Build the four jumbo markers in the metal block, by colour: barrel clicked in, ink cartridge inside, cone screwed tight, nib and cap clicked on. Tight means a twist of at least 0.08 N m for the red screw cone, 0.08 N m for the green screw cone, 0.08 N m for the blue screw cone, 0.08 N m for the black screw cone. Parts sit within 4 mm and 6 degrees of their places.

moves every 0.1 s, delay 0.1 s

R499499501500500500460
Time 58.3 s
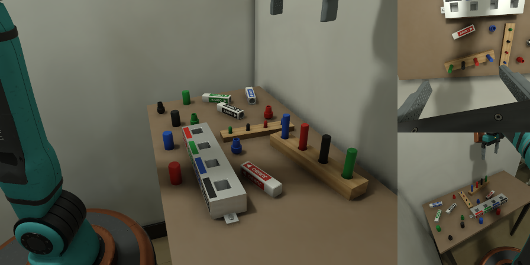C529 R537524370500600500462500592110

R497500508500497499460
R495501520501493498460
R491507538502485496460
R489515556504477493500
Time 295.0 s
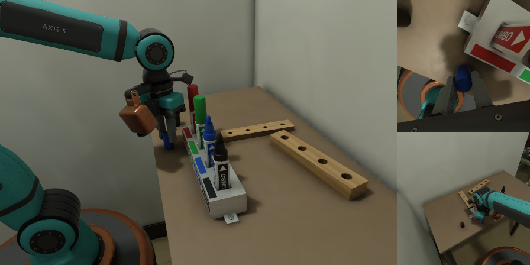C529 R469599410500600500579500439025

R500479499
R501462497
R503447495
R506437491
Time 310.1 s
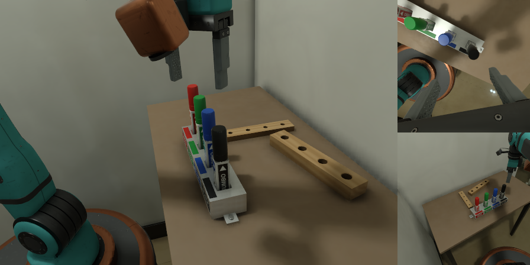C529 R493542358500600500579500439080

R495496501
hold
hold
hold
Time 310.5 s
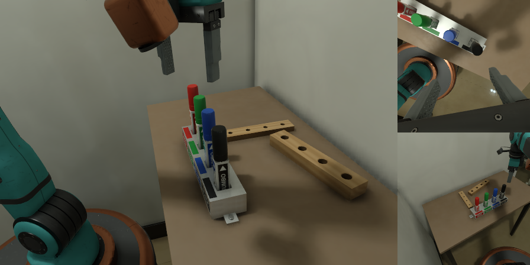C529 R492540358500600500579500439080

hold
hold
hold
hold
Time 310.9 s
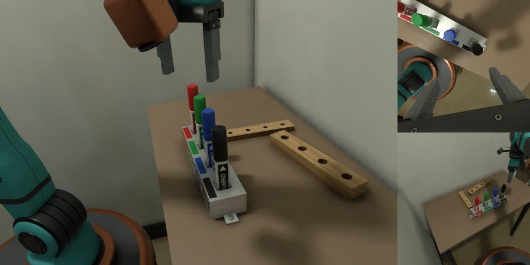C529 R491540358500600500579500439080

hold
hold
hold
hold
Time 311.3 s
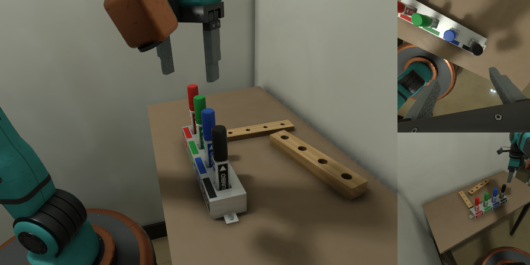C529 R491540358500600500579500439080

done
